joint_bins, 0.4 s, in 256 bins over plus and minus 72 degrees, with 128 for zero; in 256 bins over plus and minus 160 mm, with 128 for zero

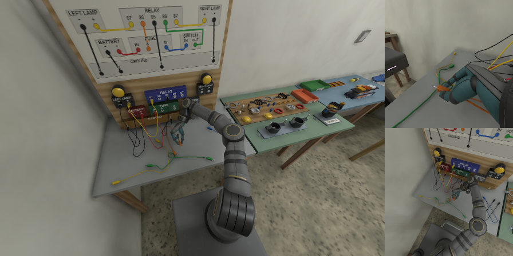R joints 32 83 79 62 -29 100 -52, 444 98 76, -64 -7 -76, -10 99 -1, 3, tips 13 27 104, 14 48 105, 5 37 56. Torso joints 518. Base. Head -15 48. Camera 16 138 668, 65 -17 -74, -26 -97 0

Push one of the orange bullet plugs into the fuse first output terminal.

144 121 136 139 133 114 149 0 128 128 128 128 128 128 128 128 128 129 128 128 128 128 128
